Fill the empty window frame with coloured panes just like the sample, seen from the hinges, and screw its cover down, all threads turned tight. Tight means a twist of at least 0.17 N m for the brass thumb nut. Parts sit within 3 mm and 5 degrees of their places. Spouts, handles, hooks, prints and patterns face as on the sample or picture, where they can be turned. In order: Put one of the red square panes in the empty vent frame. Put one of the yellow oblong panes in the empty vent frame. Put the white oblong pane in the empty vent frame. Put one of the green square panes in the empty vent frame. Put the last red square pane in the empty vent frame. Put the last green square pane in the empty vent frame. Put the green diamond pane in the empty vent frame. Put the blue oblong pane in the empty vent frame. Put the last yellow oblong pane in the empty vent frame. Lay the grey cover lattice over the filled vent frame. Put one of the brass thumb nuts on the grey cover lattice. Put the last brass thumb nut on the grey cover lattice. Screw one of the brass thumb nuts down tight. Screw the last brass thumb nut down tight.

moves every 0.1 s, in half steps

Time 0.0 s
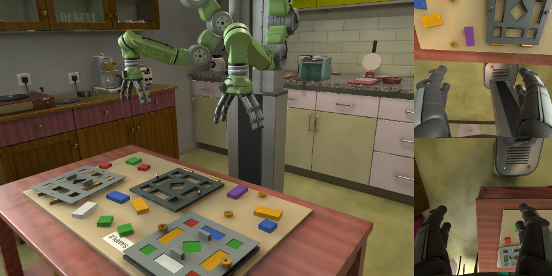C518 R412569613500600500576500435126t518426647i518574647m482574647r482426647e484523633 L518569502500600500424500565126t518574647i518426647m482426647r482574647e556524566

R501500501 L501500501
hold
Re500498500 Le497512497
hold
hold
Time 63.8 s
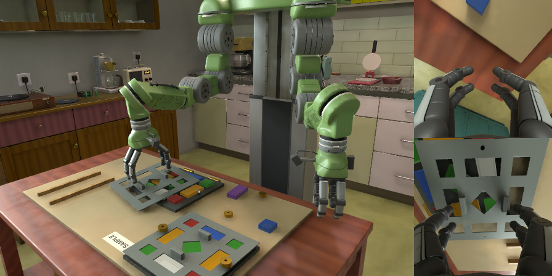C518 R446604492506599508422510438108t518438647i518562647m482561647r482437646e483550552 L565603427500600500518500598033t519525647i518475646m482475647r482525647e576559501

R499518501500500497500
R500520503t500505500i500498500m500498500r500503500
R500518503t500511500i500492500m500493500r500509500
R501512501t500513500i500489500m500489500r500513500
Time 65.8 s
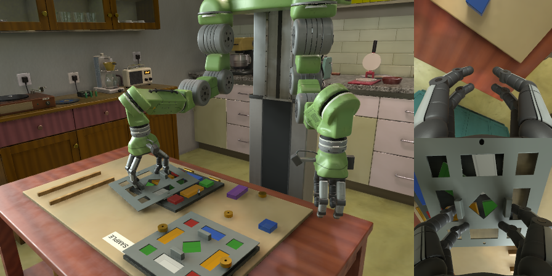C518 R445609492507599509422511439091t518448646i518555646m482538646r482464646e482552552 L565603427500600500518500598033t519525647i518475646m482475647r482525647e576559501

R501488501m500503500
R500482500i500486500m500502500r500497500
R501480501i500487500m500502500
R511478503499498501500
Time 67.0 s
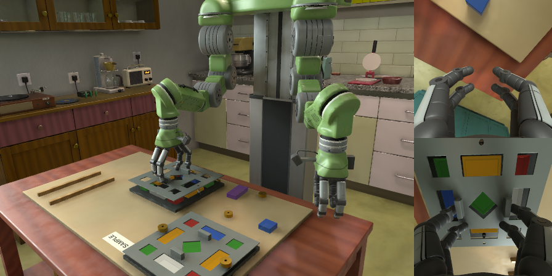C518 R464606493500600499433499426091t518447646i518554646m482539646r482463646e494557563 L566603427500600500518500598033t519525647i518475646m482475647r482525647e576558501

R501506501t500510500i500485500m500501500r500499500
Rt500509500i500486500m500502500r500498500
Rm500503500r500498500
Rt500508500i500487500r500498500
hold
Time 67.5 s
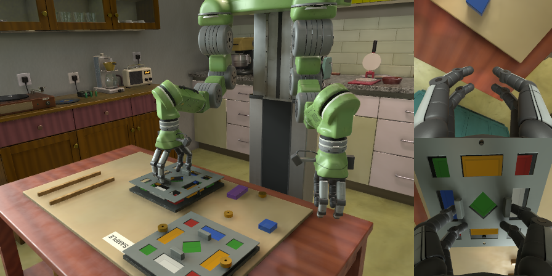C518 R464607493500600499433499426092t518447646i518554646m482541646r482461646e494557563 L565603427500600500518500598033t519525647i518475646m482475647r482525647e576558501

Rm500501500r500498500
Rm500501500
hold
Rm500501500
hold
R500498503501500499500
R500500503
R499504501500500497500m500499500r500501500
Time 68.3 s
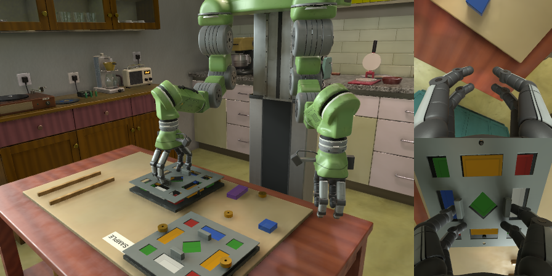C518 R464607493501600500433500426092t518447646i518554646m482542646r482460646e494557563 L565603427500600500518500598033t519525647i518475646m482475647r482525647e576558501

R499508501
R500510503
R500512503
R501510501
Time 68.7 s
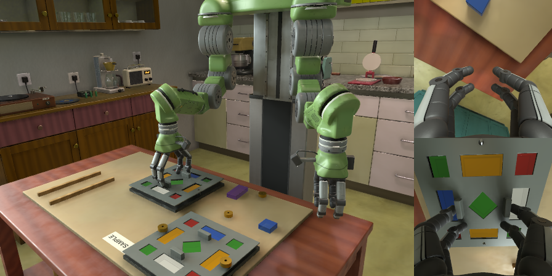C518 R464610493502600500433501425092t518447646i518554646m482542646r482460646e494558563 L565604427500600500518500598033t519525647i518475646m482475647r482525647e576558501

R501506501r500499500
Rm500501500
R501504504i500488501
hold
hold
Rr500498501
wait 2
R500504503t500504500i500494500r500499500
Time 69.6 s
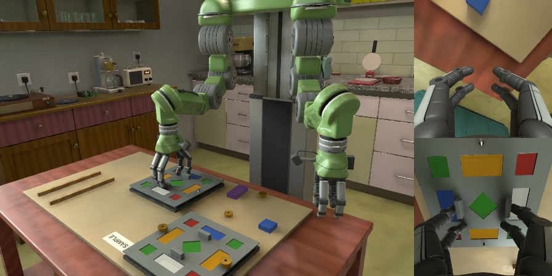C518 R464610492501600499433500426092t518447646i518555646m482542646r482460646e494558563 L565604427500600500518500598033t519525647i518475646m482475647r482525647e576558501

Rt500501500i500500501r500500499
R500502503t500499500i500501500m500501500r500499500
Rt500498500i500501500m500502500r500498500
Rt500498500i500502500m500503500r500497500
Rt500497500i500503500m500504500r500496500
R500496503t500494500i500507500m500516500r500485500
R500490503t500493500i500509500m500522500r500481501
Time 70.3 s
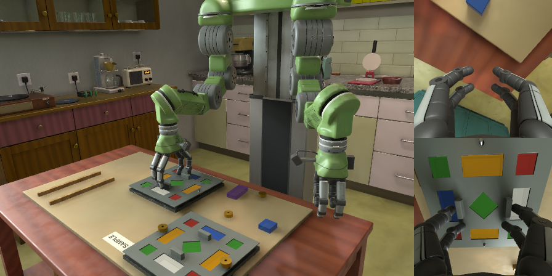C518 R464610492501600499433501426102t518442646i518560646m482547646r482454646e494558563 L565604427500600500518500598033t519525647i518475646m482475647r482525647e576558501

R503482503500498500500t500497500i500505500r500485500
R507478502500496500500t500512500i500495500m500494500r500506500
R520480495500486500500t500519501i500487501m500487501r500512500
R536484488500476500500t500516500i500487500m500487500r500512500
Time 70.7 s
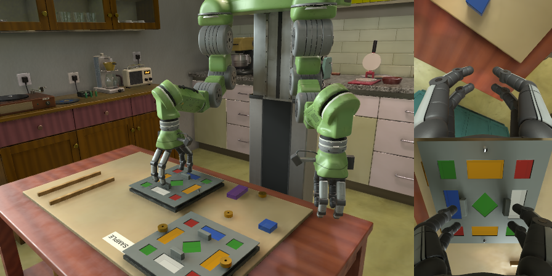C518 R466607492501600500437501422093t518450647i518559647m482554646r482449647e494556563 L565603427500600500518500598033t519525647i518475646m482475647r482525647e576558501

R554490482500464500500t500506500i500488500m500488500r500512500
R570496478500454500500t500499500i500488500m500488500r500512500
R579500476500446500500t500499500i500488500m500488500r500512500
R580498474500444500500t500503500i500488500m500488500r500512500
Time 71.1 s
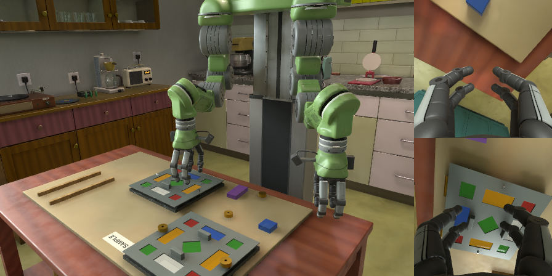C518 R480606487501600500465501406073t518455647i518544647m482540647r482463647e498556561 L565604427500600500518500598033t519525647i518475646m482475647r482525647e576558501

R580498471500446500500t500507500i500488500m500488500r500512500
R579500473499446499500t500510500i500488500m500489500r500505500
R580500474499446499500t500512500i500488500m500495500r500505500
R580500474499446499500t500512500i500495500m500495500
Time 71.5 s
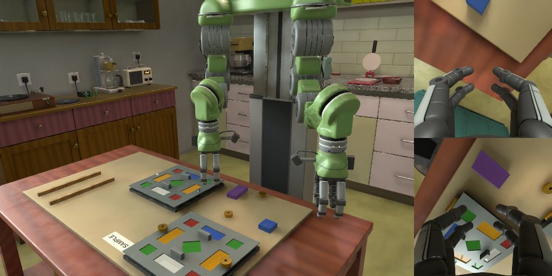C518 R497606481500600501505501400048t518466647i518530647m482527647r482473647e502557556 L565604427500600500518500598033t519525647i518475646m482475647r482525647e576558501

R580498474500444500500t500505500i500495500
R580498474499446499500t500505500m500498500
R580498474499446499500t500506499i500490498m500491498r500510498
R579500476499446499500t500502500i500499500m500499500r500501500
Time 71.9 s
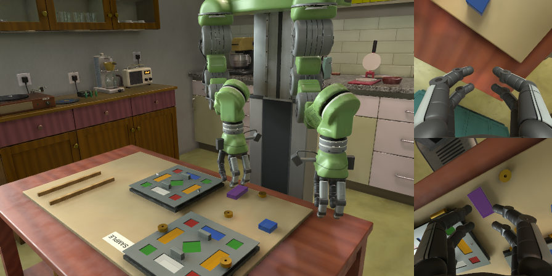C518 R514606474500600501545501411033t518474647i518524646m482523646r482477646e508556550 L566604427500600500518500598033t519525647i518475646m482475647r482525647e576558501

R576504475499448499500t500501500m500501500r500498500
R567510478499454499500m500504501
R553516483497464500500
R536518491497476500500
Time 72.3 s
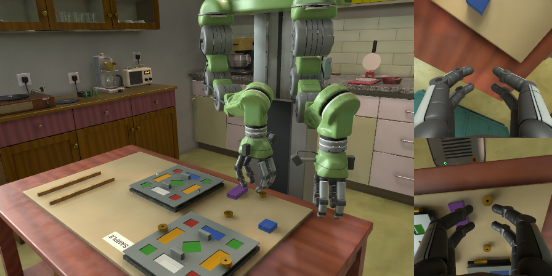C518 R529608469500600500572500431033t518475647i518524647m482524647r482475646e513557544 L566604427500600500518500598033t519525647i518475646m482475647r482525647e576558501

R517516498500488500500
R506512500
R500506503499500499500
R499500501
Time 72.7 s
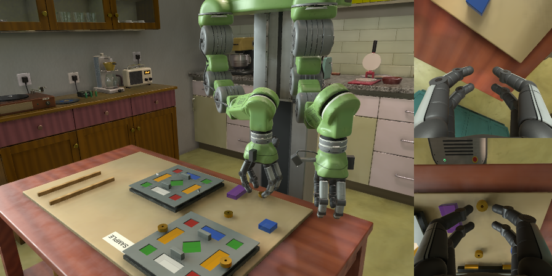C518 R531611468500600500576500435033t518475647i518524647m482525647r482475646e514558543 L565604427500600500518500598033t519525647i518475646m482475647r482525647e576558501

hold
hold
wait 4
R498498504
hold
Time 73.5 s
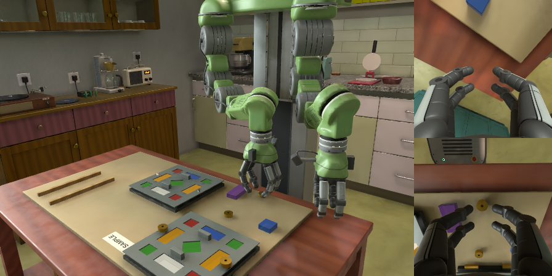C518 R531611468500600500576500435033t518475647i518524647m482525647r482475646e514558543 L565604427500600500518500598033t519525647i518475646m482475647r482525647e576558501

hold
hold
R499504501
R497510503
R497516503
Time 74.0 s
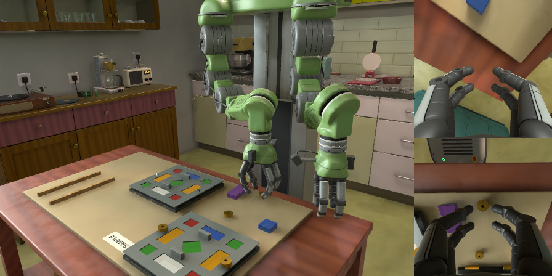C518 R531612468500600500576500435033t518475647i518524647m482525647r482475646e514558543 L565604427500600500518500598033t519525647i518475646m482475647r482525647e576558501

R497520503t500503500i500497500m500497500r500502500
R499516501t500508500i500492500m500492500r500508500
R500510503t500505500i500495500m500495500r500510500
R500506503t500505500i500495500m500495500r500505500
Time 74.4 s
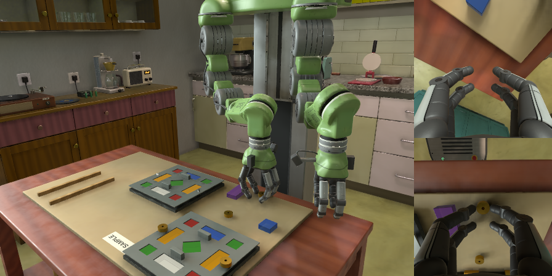C518 R530615468500600500576500435022t518481647i518519647m482519647r482481647e514560544 L565604427500600500518500598033t519525647i518475646m482475647r482525647e576558501

Rt500504500i500495500m500495500r500505500
Rt500504498i500494498m500494498r500504498
R500500503t500507497i500488495m500489496r500510496
Rt500511496i500482493m500486494r500514494
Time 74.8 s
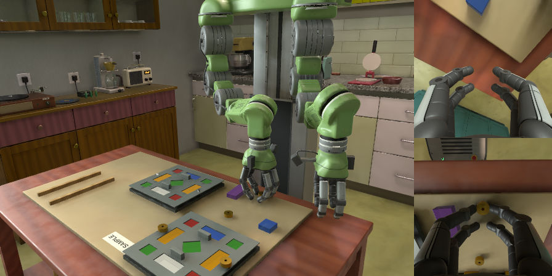C518 R530616468500600500576500435019t518483646i518518646m482512645r482487645e514560544 L566604427500600500518500598033t519525647i518475646m482475647r482525647e576558501

R500496503t500511496i500484494r500511496
R500486503t500512495i500483494m500493497r500507497
R500472503500498500500i500484494 L497498503
R496458504500494500500 L487498504500496500500
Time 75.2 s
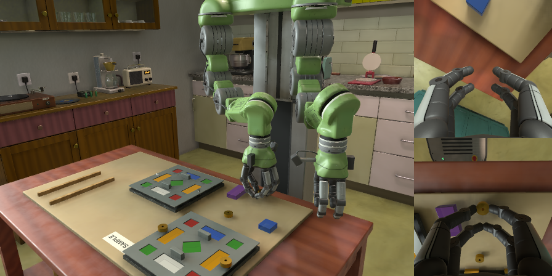C518 R530613469500600500576500435018t518483646i518517646m482506643r482494642e514559544 L565604427500600500518500598033t519525647i518475646m482475647r482525647e576558501

R490450507500490500500 L470498506500492500500
R475454515500476500500 L443498512500486500500
R458464523500460500500 L416498521500478500500
R442480532500446500500e488498511 L394498531499472501500e479496506
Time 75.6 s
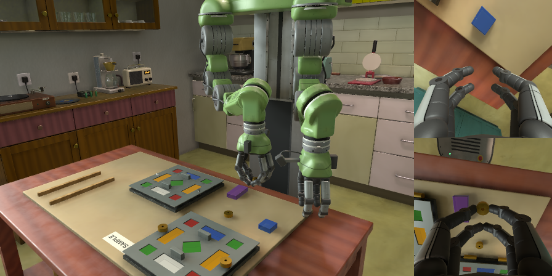C518 R525604471500600500587500450018t518483646i518517646m482506643r482494642e512557546 L554603429500600500507500600033t519525647i518475646m482475647r482525647e573557502

R431492538501436501500e487498512 L381498540499468501500e474504505
R427500542500430500500e487498515 L378498546499468501500e472500502
R427500542500430500500 L381500549501468501500e470492501
R427500542499428501500 L390506549501468501500e470492501
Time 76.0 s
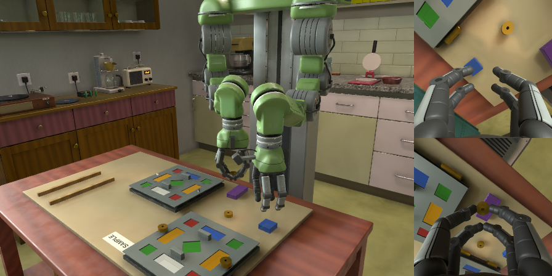C518 R510603479500600500600500497018t518483646i518517646m482506643r482494642e506558554 L528604438501600500484500599033t519525647i518475646m482475647r482525647e567556503

R427500542499428501500 L402512548500472503500
R427500539500430500500 L425520540500478503500
R427498539501430501500e482504528 L452526528500484503500
R427498539501428501500e484498529 L475526515
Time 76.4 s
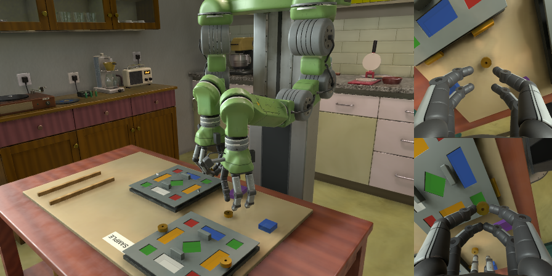C518 R494603487500600500588500548018t518483646i518517646m482506643r482494642e502562561 L512608446500600500467500594033t519525647i518475646m482475647r482525647e562556503

R428498540501428501500e485498528 L491518505
R428500540501428501500e485502525 L500510503500500500500
R427498539501428501500e487498521
R428500540501428501500e487500518
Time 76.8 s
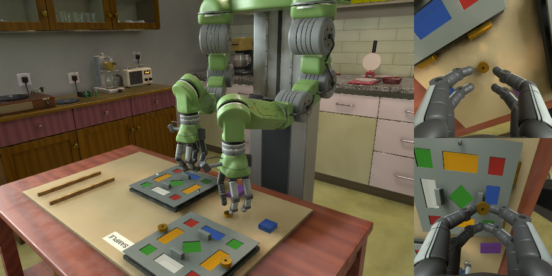C518 R478603496500600500551500586018t518483646i518517646m482506643r482494642e499562567 L511611447500600500466500594033t519525647i518475646m482475647r482525647e562557503

R428500540499428501500e488500517
R429498539499430501500e488504514
R432498536501434501500
R445502529501446501500
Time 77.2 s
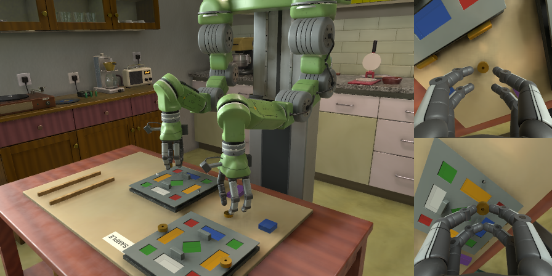C518 R463603504501600500502500600018t518483646i518517646m482506643r482494642e496563570 L511611447500600500466500594033t519525647i518475646m482475647r482525647e562557503

R460504521500460503500
R478508515499476501500
R491508508500490500500
R497506503501496501500
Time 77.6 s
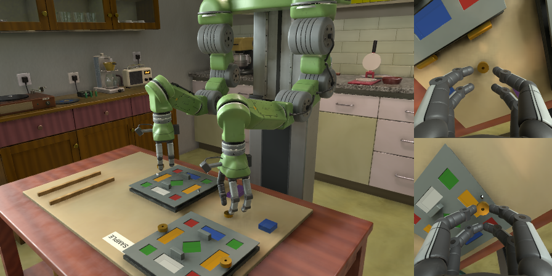C518 R457605507501600500482500598018t518483646i518517646m482506643r482494642e495565570 L511611447500600500466500594033t519525647i518475646m482475647r482525647e562557503

R500504500
hold
hold
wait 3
R501500501
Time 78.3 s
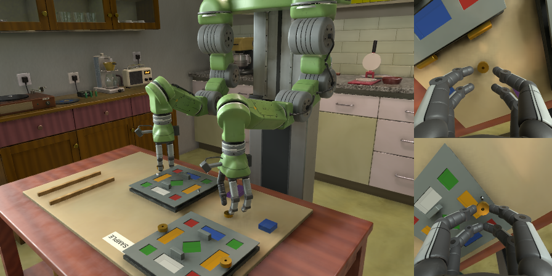C518 R457606507500600500481500598018t518483646i518517646m482506643r482494642e495566570 L511611447500600500466500594033t519525647i518475646m482475647r482525647e562557503

L501500501
L501504501
L504510502
L504514502
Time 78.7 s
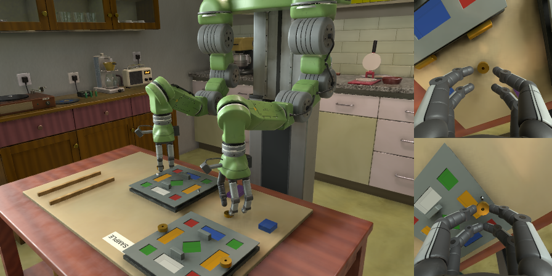C518 R457606507500600500481500598018t518483646i518517646m482506643r482494642e495566570 L511612447500600500466500594033t519525647i518475646m482475647r482525647e562557504

L503518503t500497500i500502500m500503500r500497500
L501516501t500495500i500508500m500509500r500495500
L501512501t500495500i500510500m500505500r500495500
Lt500495500i500505500m500506500r500495500
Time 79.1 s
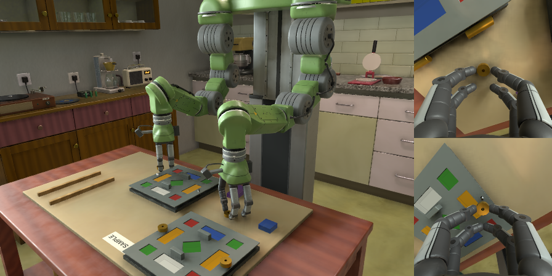C518 R457606507500600500481500598018t518483646i518517646m482506643r482494642e495566570 L511615447500600500466500594023t519520647i518481647m482481647r482521647e563559504

L501502501t500495500i500505500m500505500r500495500
Lt500499499i500502499m500502499r500498499
Lt500496498i500509497m500506497r500493497
Lt500491496i500515494m500511495r500488495
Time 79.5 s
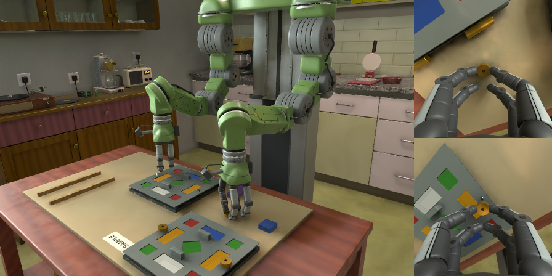C518 R457606507500600500481500598018t518483646i518517646m482506643r482494642e495566570 L511616447500600500466500594019t519519646i518483646m482485646r482516646e563559504

L501496501t500488495i500517493m500514494r500486494
L501486501i500516494m500510496r500491496
L500472503t500488496i500516494r500495498
L497458508500498500500
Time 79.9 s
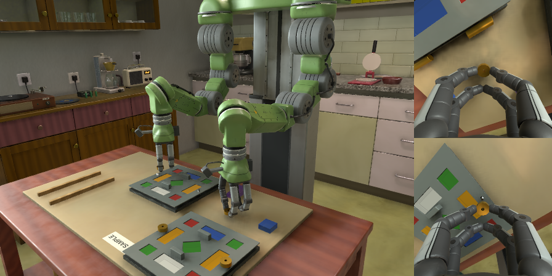C518 R457606507500600500481500598018t518483646i518517646m482506643r482494642e495566570 L511613447500600500467500594017t519518646i518484646m482494642r482507642e563558504

L491450520500496500500e497486503
L475454543500494500500e494496511
L458464569500492500500e492504518
L442480593500488500500e492502524
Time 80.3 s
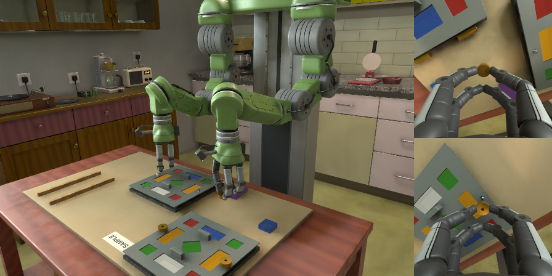C518 R457606507500600500481500598018t518483646i518517646m482506643r482494642e495566570 L506604455500600500462500593017t519517646i518484646m482494642r482507642e562557507

Re499498499 L436492604500486500500e488506525
L445500590500488500500e488504519
L458506569501490501500e490500512
L476508542e493500507
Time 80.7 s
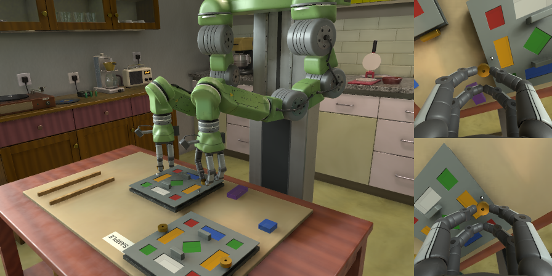C518 R457606507500600500481500598018t518483646i518517646m482506643r482494642e495566570 L494604474500600499454501589017t519517646i518484646m482494642r482507642e560557511

L491510520503498500500e497504503
L498508507
L500506503
hold
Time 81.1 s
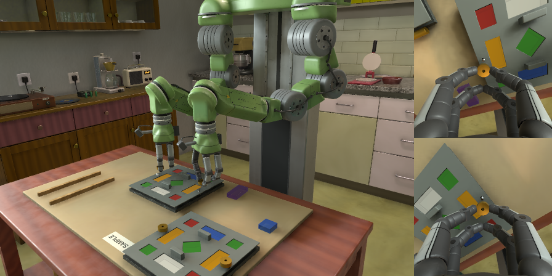C518 R457606507500600500481500598018t518483646i518517646m482506643r482494642e495566570 L493606477500600500453500589017t519517646i518484646m482494642r482507642e560558512

hold
hold
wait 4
L503498500
hold
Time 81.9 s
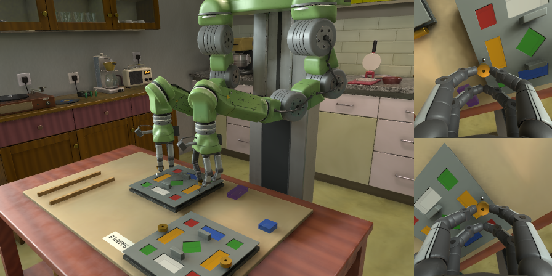C518 R457606507500600500481500598018t518483646i518517646m482506643r482494642e495566570 L493606476500600500454500589017t519517646i518484646m482494642r482507642e560558512

hold
hold
R497500500 L497502497
R493502498 L493502496
R489504497 L492504494
